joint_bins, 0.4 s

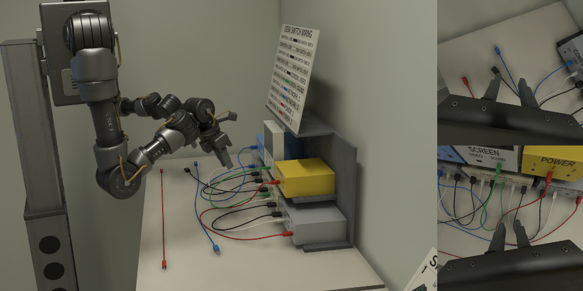R joints 0 1 -17 124 -6 -98 9, 443 -148 987, 41 9 -91, 23 -97 0, 21. L joints 9 32 -42 118 -13 -99 97, 431 280 935, 41 34 -85, 64 -77 0, 37. Torso joints 927. Base. Camera -5 -1502 1486, 29 91 -29, 95 -31 -5

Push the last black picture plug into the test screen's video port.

128 128 128 129 128 127 129 48 130 114 133 106 144 114 150 85 128 128 128 128
